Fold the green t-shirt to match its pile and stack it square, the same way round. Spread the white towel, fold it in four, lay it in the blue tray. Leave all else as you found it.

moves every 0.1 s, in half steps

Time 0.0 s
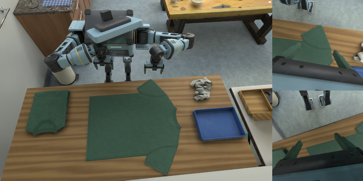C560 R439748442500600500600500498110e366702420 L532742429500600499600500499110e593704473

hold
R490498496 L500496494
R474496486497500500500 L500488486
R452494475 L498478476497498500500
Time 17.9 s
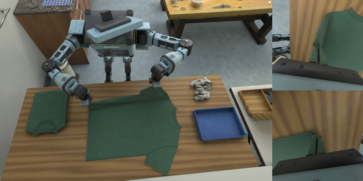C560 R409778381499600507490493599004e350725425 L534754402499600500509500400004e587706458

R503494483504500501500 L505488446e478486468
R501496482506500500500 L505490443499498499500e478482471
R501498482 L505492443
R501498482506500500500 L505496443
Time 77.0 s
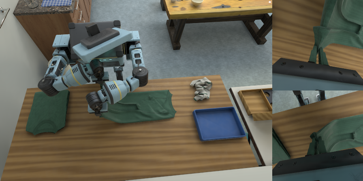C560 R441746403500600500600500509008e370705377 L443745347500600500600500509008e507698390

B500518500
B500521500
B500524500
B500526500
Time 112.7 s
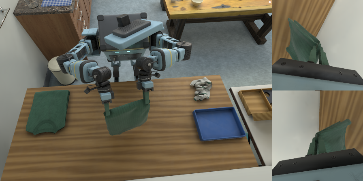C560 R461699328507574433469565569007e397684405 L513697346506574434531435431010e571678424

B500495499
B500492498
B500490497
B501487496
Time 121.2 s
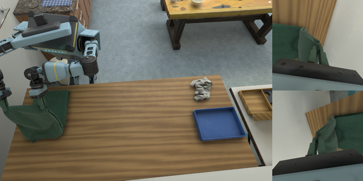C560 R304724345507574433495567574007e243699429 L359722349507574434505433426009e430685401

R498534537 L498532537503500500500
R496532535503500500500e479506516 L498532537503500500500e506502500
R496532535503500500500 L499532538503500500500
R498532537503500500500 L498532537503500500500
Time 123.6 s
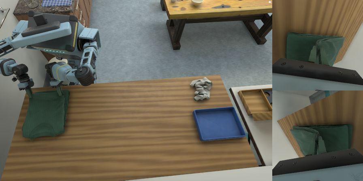C560 R300769391506583445494556583007e224718445 L355767395506583444506444417009e420703394

R498534534503500500500 L496534535
R498536534503500500500 L499534535503500500500
R496536535503500500500 L498534537504500499500
R496532535503500500500 L498532534e475518497
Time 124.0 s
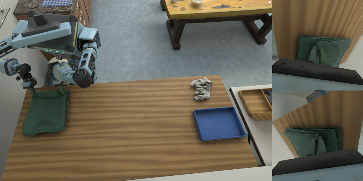C560 R299778400506584446494554584007e222723448 L354776404506584447506446416010e415709393

R496524527 L497524525503500500500
R499514516503500500500 L497514517
R500510508 L500508508
L501506504
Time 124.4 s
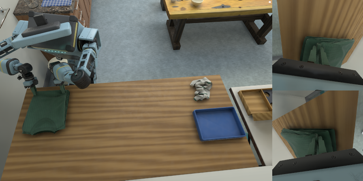C560 R299780402506584447494554584008e221725449 L354778407506584446506446416010e411711393

hold
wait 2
R499504501
Re503494497
R500502503504500501500 L500502503
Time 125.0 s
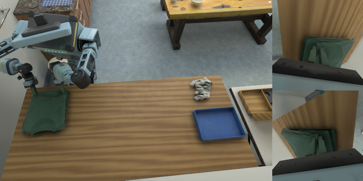C560 R299780402506584447494554584008e221725449 L354778407506584446506446416010e411711393

R499500504 L500500506506500500500
R499498507507500501500 L500498508510500501500
R499498510510500501500 L499496510510500501500
R499498513511500503500 L500498511510500501500
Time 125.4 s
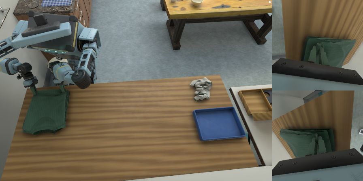C560 R299779404505587450494550586007e221723449 L354777408505587450507450414010e412710393

R500500514511500503500 L500500514511500500500
R500502511508500500500 L500500511508500500500
R499502507506500500500 L499502507506500500500
L499502504
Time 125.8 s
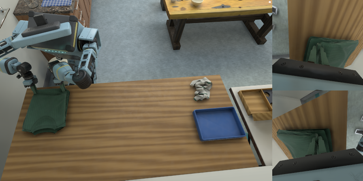C560 R299779406505589454493546589007e222723448 L354777410505589455507454411010e413711393

hold
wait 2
R499498501504500501516 L500496503504500501514
R500494503508500500532 L500492503509500503530
R500492506511500500500 L501492504511500503500
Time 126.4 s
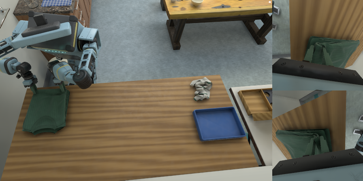C560 R299779406504590456493544590018e222722448 L354777411505590456507456410027e415711393

R499490507513500501521 L500492506513500501512
R499490510514500503500 L499490510514500500500
R500488511514500503500 L499486510513500501500
R500478508513500501500 L500480508513500501500
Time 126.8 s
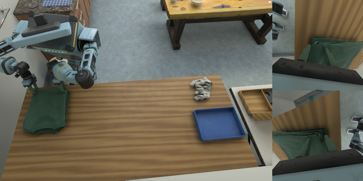C560 R299777408503594466493535594046e223719447 L354775412504594465507465406046e418710393

R500468506513500501500 L500470506513500501500
R501454499513500501500e507466490 L499454499513500501500
R501440490510500501500e506458491 L500440489510500501500
R501428479506500500500 L501430476
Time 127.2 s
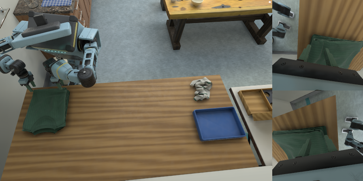C560 R299766408502597475493525597046e224712445 L354764412502597475507475403046e423706394

R502426469 L502428466
R504436465 L502436463
R504452467 L504452467e514472508
R503474480 L501476482e510484504
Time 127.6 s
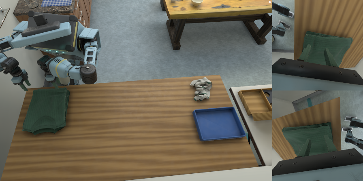C560 R299752401503597476493524597046e227706442 L355751405502597476507476403046e427698396

L500492494500500500500e501496501
Le499496501
hold
hold
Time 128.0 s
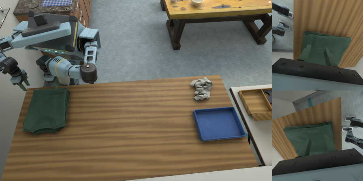C560 R299751400503597476493524597046e227705442 L355750404503597476507476403046e427697396

R499510504503500500494 L499510504503500500494
R497524509506500500480 L499524510507500501480
R497540514510500501500 L500540514510500501500
R497552517513500501481e499518499 L502552518513500501483
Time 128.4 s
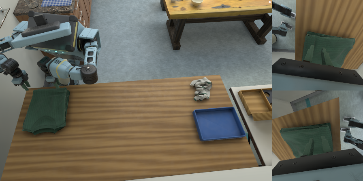C560 R299755401502598479493521597026e227708442 L354753406502598479508479403026e427701395

R497556517514500503500 L500556520516500501500
R497558517514500503496 L500558517516500501496
R500558514513500501500 L500560514513500501500
R500554511511500500500 L500554511510500501500
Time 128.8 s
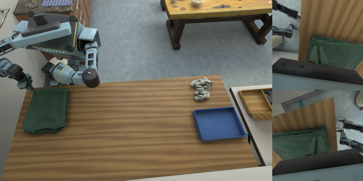C560 R299769406501600491492509599007e227713441 L354767410501600491508491401007e428710394

R499542507508500500500 L499540507507500501500
R500528503 L499528504504500501500
R500522503503500500500 L500522503504500501500
R500522503504500501500 L500522503
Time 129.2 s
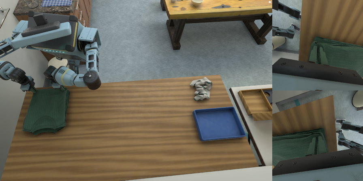C560 R298777407501600495492505600007e228717440 L354775411500600496508496400007e429716394

R501520501 L500520503
R500516500 L500518503
R499512501 L499512501
hold
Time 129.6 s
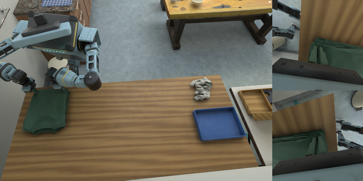C560 R298780407500600496492504600007e228719440 L354778412500600496508496400007e429718394

R500494500 L500494500
R500480500500500500513e501484499 L503482500501500499513
R500462497e496474501 L501462496500500500500
R500444494496500499532e497470503 L500444492497500500526e501458501
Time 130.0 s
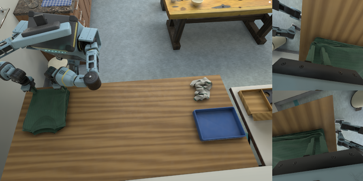C560 R298777407500600496492504600015e228716440 L354776411501600496508496400020e429716394

R501426487490500499500e500464503 L501428487490500499500
R501414479487500499526e500460503 L501414479487500499526
R503410472484500499500e504456501 L503410472486500497500
R504414470484500499516 L501414467483500497517
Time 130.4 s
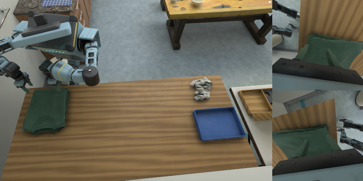C560 R299758402501599487493513599060e228707441 L355756407501599487508487401060e429703395

R503432475487498499500 L501430473486500497500
R501452482490498499500 L503452480490500499500
R500474489 L500474489494500500500
R501492496
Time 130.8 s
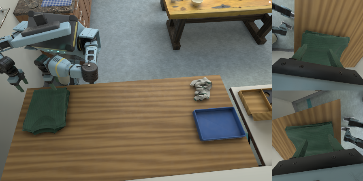C560 R299746398502598479492521597069e228703441 L355745402502598479507479402070e429696397

hold
hold
hold
B500501500
B500502500
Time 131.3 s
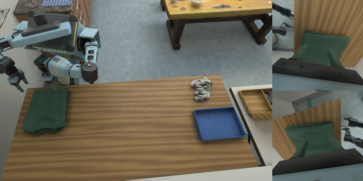C560 R299746398502598479492521598069e229703441 L355745402502598479507479402070e429696397

B500503501
B499505501
B499506501
B499507501
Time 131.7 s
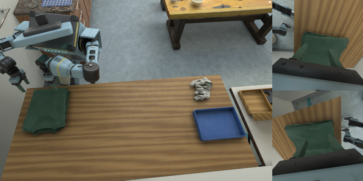C560 R302746398502598479492521597069e231703440 L358745402502598479508479403070e431696397

B499509501
B499510501
B499511501
B499512502
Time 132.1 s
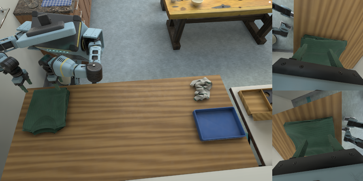C560 R307746397502598479491521597069e235703440 L363745402502598479508479403070e436696397

B499514502
R500500500 B499515502
B498516502
B498517503
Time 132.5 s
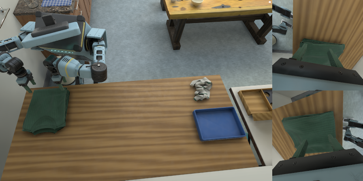C560 R313746397503598479491521597069e242703439 L369745402502598479509479403070e443696397

B498519503
B498520503
B498521503
B498522503
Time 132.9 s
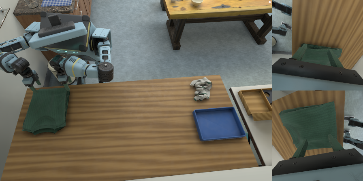C560 R323746396503598479490521597069e252703437 L379745401503598479510479403070e453696397

L500500500 B497523503
B497524503
B498525504
B498526504
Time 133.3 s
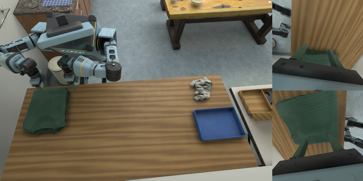C560 R337746395503598479489521597069e263703436 L392745401503598479511479403070e465696398

B497527504
B497529504
B497530504
B497530504
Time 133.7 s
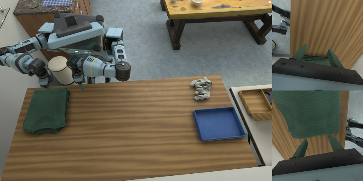C560 R351746394503598480488521597069e277703434 L407745401503598479512479403070e479696399

B496531504
B496532505
B497533505
B497533505
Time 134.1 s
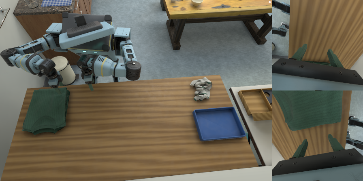C560 R367746393503598480486521597069e292703432 L423745401503598479513479403070e495696400

B496534505
B496535505
B496535505
B496536505
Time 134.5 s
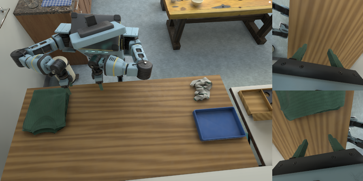C560 R385746393504598480485521597069e309703431 L440745402504598479515479403070e512696401

B497536505
B497538505
B496538505
B495538506
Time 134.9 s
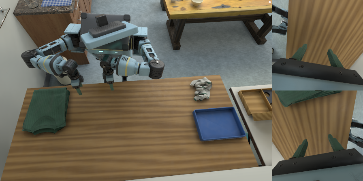C560 R401746392504598480483521596069e327703429 L456745402504598480516479404070e530696403

B496539506
B496539505
B496539505
B496540506
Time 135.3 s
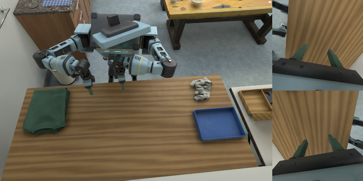C560 R420746393504598480482521596069e345703428 L475745403504598480518479404070e549696405

B496539506
B496540506
B495540506
B495541506
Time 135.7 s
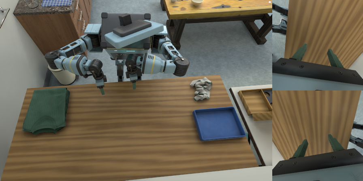C560 R443746393505598480480521596069e365703427 L497745405505598480520479404070e569696408

B496541505
B496541505
B496540506
B496540506
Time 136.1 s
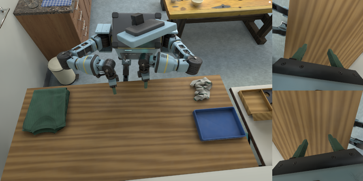C560 R463746394505598480478521595069e384703426 L517745406505598480522479405070e589696411

B496540506
B495540506
B495540506
B496540505
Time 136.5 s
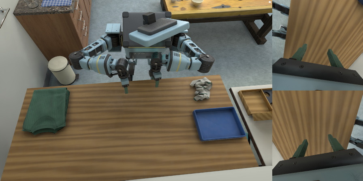C560 R483746395506598480476521595069e404703426 L537745409505598480523479405070e609696415

B496540505
B496539506
B496538506
B496539505
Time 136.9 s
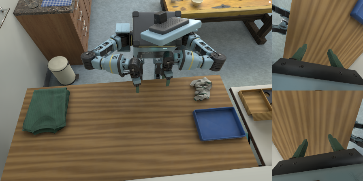C560 R502746397506598480475521594069e423703426 L556745411506598480525479405070e628696418

B496538505
B496537506
B496537506
B496536505
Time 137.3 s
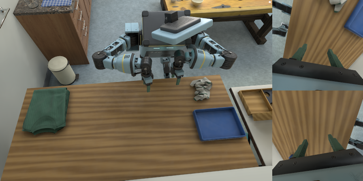C560 R521746398506598480473521594069e441703426 L575745414506598480527479406070e646696422

B497536505
B497535505
B496534505
B496534504
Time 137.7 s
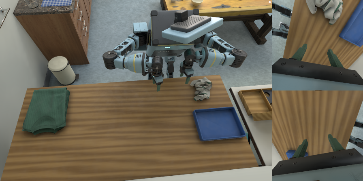C560 R538746400507598480472521594069e458703427 L591745416506598480528479406070e663696426

B496533504
B497532505
B497531505
B497531504
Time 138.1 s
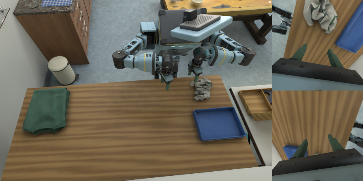C560 R554746402507598480470521593069e473703428 L607745419507598480529479407070e679696430

B497530504
B497529504
B497528504
B497526504
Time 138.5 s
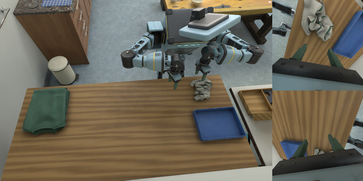C560 R568746404507598481469521593069e487703429 L621745422507598480530479407070e692696433

B497525504
B498525504
B498524503
B498522503
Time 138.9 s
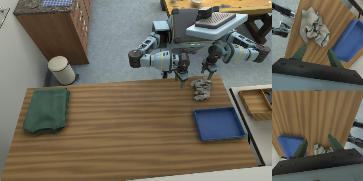C560 R580746406507598481468521592069e499703430 L633745424507598480531479407070e704696436

B498521503
B498520503
B498519503
B498518502
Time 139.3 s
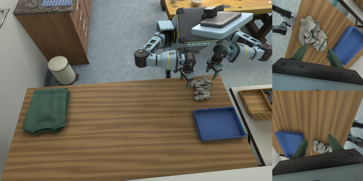C560 R589746407507598481467521592069e509703430 L642745426507598481532479408070e714696439

B498517502
B498515502
B498514502
B499513502
